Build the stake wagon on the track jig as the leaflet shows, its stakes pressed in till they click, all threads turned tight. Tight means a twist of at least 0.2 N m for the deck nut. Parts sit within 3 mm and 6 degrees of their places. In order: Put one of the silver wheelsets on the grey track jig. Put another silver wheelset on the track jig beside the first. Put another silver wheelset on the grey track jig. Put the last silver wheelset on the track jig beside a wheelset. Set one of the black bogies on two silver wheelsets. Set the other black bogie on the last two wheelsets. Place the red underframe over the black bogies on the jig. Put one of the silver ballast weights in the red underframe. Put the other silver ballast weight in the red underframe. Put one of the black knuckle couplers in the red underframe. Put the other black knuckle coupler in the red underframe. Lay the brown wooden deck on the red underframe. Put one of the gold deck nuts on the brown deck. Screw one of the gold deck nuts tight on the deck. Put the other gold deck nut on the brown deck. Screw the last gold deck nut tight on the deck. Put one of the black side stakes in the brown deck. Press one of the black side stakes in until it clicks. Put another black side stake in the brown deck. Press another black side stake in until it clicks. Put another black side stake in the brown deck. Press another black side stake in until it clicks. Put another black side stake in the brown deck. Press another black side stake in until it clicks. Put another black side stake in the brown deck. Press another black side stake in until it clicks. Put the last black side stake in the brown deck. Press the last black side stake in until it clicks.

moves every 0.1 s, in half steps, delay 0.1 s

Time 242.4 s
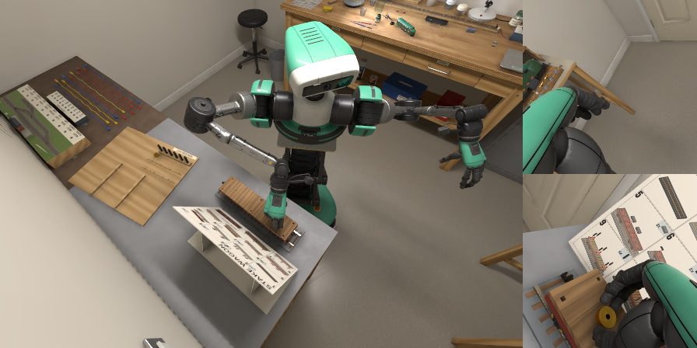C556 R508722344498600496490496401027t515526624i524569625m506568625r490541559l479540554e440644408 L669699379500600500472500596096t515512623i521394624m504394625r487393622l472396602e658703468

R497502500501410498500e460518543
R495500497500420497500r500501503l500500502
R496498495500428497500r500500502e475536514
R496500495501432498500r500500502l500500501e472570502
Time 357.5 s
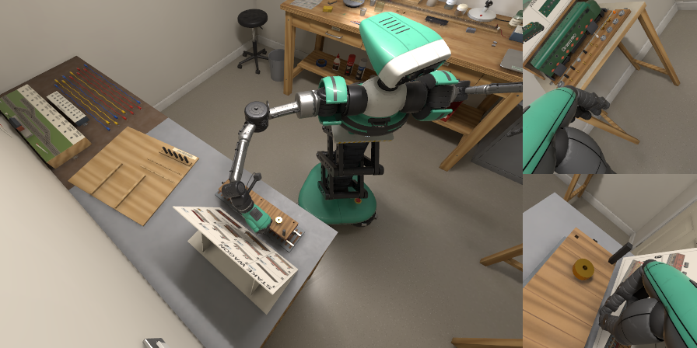C556 R493724339501600500578499437000t514543624i517553625m506545563r489543556l478542551e488672433 L750698410500600500455500589096t515512623i521394624m504394625r487393622l472396602e722702496

R493462493499506502500t501488500i499509500m500497506r501498507l501498506e498486499
R481448482499518502500t500485500i498512500m500499505r500498508l501498507
R472450470500528500500t500488501m500500503
R468468465500534500500m500500502r500499503l500500502
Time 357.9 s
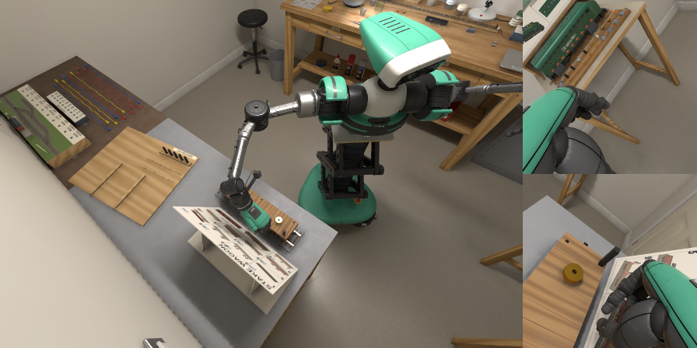C556 R492720338501600500576499435000t515537624i516558625m506543568r490541561l479539556e488670433 L749698410500600500455500589096t515512623i521394624m504394625r487393622l472396602e722702497

R471486468500530500500m500500502l500500501
R478494480500522500500m500500502r500500501
R490498490m500500502
R497498498499504502500m500500502
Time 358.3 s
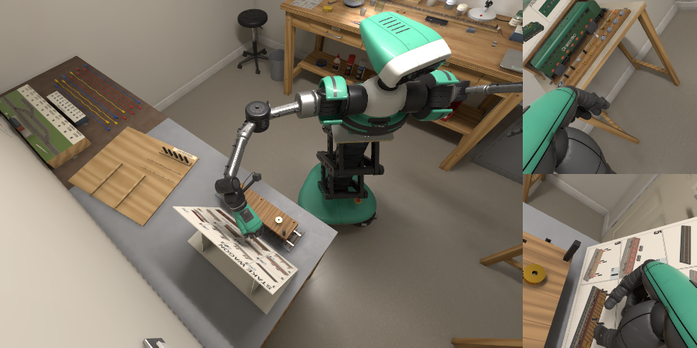C556 R486714332501600500561499421011t515528625i515565625m507543571r490540566l479539559e489669430 L750699410500600500455500589096t515512623i521394624m504394625r487393622l472396602e722702497

R500500500m500500502
hold
hold
B500499497
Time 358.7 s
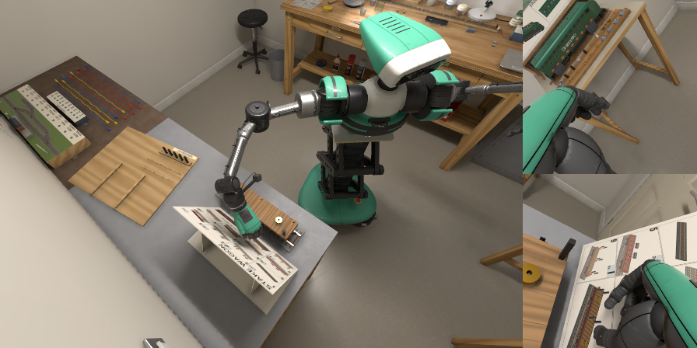C556 R486713331501600499558499419011t515528625i515566625m507543574r490540566l479539559e489669430 L750698410500600500455500589096t515512623i521394624m504394625r487393622l472396602e722702497

B502495489
Rt500501500 B504490477
B506485464
B506480451
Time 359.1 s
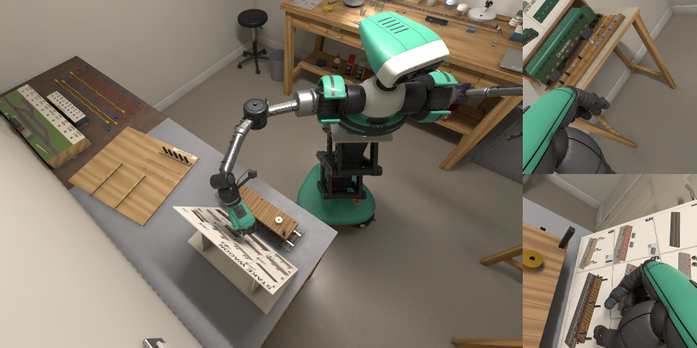C556 R478713336500600499555499416011t515529625i515566625m507543574r490540566l479539559e486669433 L745699404500600500459500591096t515512623i521394624m504394625r487393622l472396602e721702493

B508475440
B509471431
B510468425
B510465419
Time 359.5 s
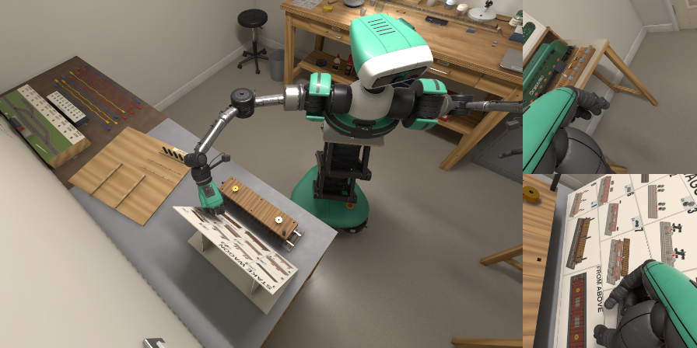C556 R447713357500600499540499408010t515529625i515566625m507543574r490540566l479539559e473669450 L722699379500600500475500597096t515512623i521394624m504394625r487393622l472396602e714702472

B511464416
B511464415
B510465417
B510467421
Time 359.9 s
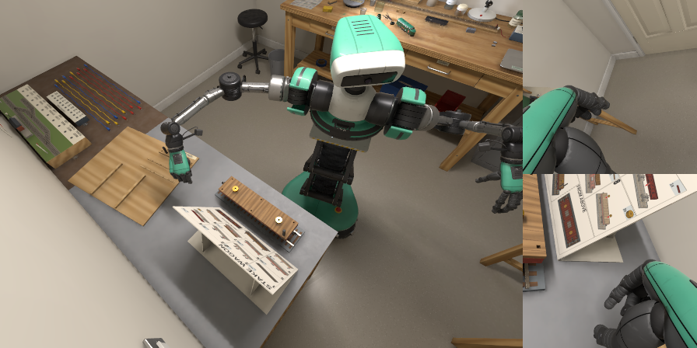C556 R412714394500600499518499402010t515529625i515566625m507543574r490540566l479539559e458669478 L684698352500600500498500600096t515512623i521394624m504394625r487393622l472396602e699702446

B509469427
B509473435
B507477444
B507482456
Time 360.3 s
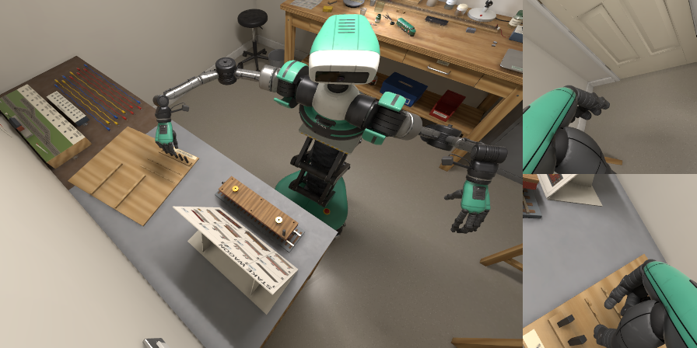C556 R389714432500600499498499400010t515529625i515566625m507543574r490540566l479539559e452669506 L648698337500600500518500598096t515512623i521394624m504394625r487393622l472396602e680702425

B505486468
B503492482
hold
hold
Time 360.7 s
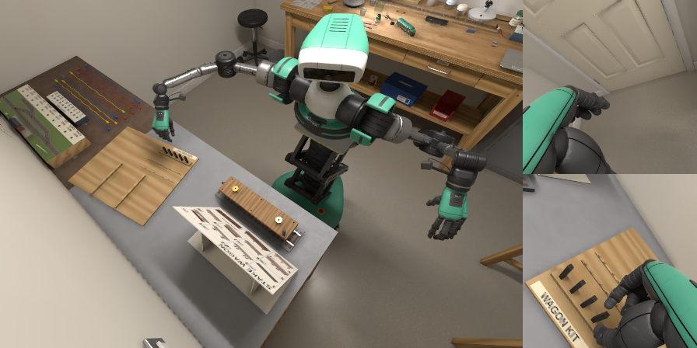C556 R382714448500600499490499400010t515529625i515566625m507543574r490540566l479539559e450669520 L633698333501600500525500597096t515512623i521394624m504394625r487393622l472396602e670702417

hold
hold
hold
hold
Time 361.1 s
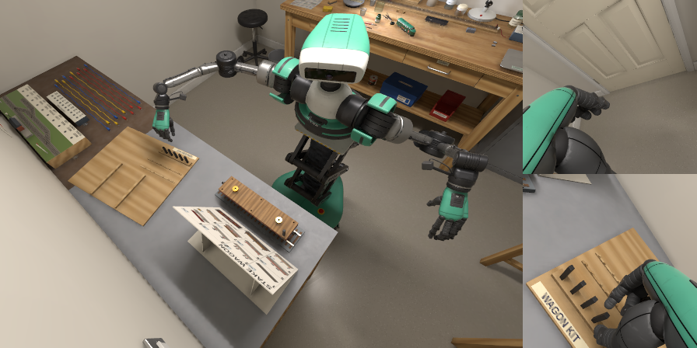C556 R383713447500600499490499400010t515529625i515566625m507543574r490540566l479539559e450669520 L634699333500600500525500597096t515512623i521394624m504394625r487393622l472396602e670702417

hold
hold
R490500498500508500500
R473502496500518500500
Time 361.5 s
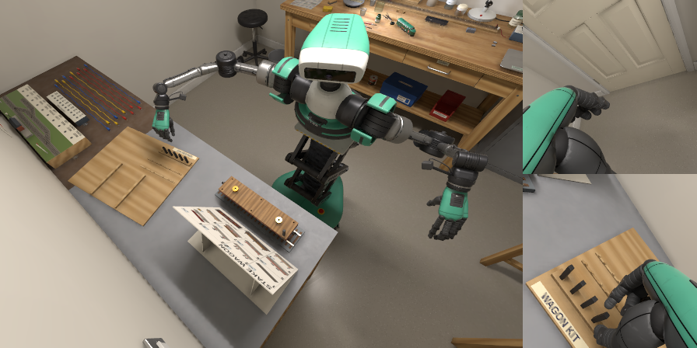C556 R383713447500600499490499400010t515529625i515566625m507543574r490540566l479539559e450669520 L634699333500600500525500597096t515512623i521394624m504394625r487393622l472396602e670702417

R452510491500534500500
R439516489500544500500
R438530488500546500500
R448538490500540500500
